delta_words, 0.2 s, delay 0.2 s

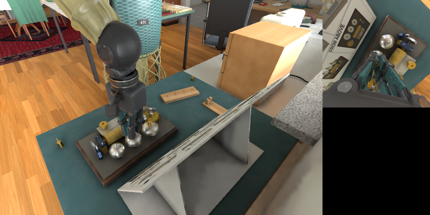R -84 359 328, -1 100 -1, -84 0 54, 7. Base. Camera 470, 0 65 76, 100 1 0

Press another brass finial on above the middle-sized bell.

R down 10 tipright 1 close 7 B500500500
